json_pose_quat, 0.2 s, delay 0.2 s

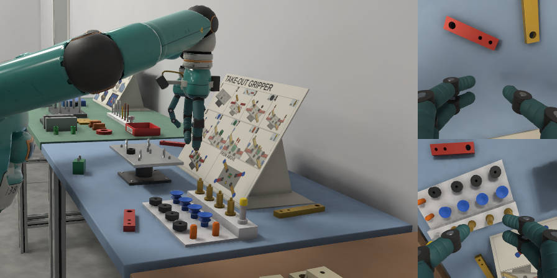R 539 -183 1007, 0 1 -100, 0 100 1, 41, tips 0 -31 145, 12 27 146, -12 27 146. L 580 426 940, -1 0 -100, 100 -6 -1, 34, tips 0 28 144, 12 -23 145, -12 -23 145. Base. Camera 409 -1257 1217, 14 97 -19, 99 -14 5
{"right": {"position": [0.539, -0.183, 1.007], "rotation": [0.001, 0.001, 1.000, 0.006], "gripper": 0.041, "thumb": [0.000, -0.031, 0.145], "index": [0.012, 0.027, 0.146], "middle": [-0.012, 0.027, 0.146]}, "left": {"position": [0.580, 0.426, 0.940], "rotation": [0.004, -0.728, -0.686, 0.005], "gripper": 0.034, "thumb": [0.000, 0.028, 0.144], "index": [0.012, -0.023, 0.145], "middle": [-0.012, -0.023, 0.145]}, "base": [0.000, 0.000, 0.000]}

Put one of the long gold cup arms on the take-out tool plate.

{"right": {"gripper": 0.042, "thumb": [0.000, -0.030, 0.146], "index": [0.012, 0.029, 0.147], "middle": [-0.012, 0.029, 0.147]}, "left": {"position": [0.611, 0.483, 0.906], "rotation": [0.005, -0.652, -0.758, 0.000], "gripper": 0.041, "thumb": [0.000, 0.030, 0.145], "index": [0.012, -0.029, 0.146], "middle": [-0.012, -0.029, 0.146]}}
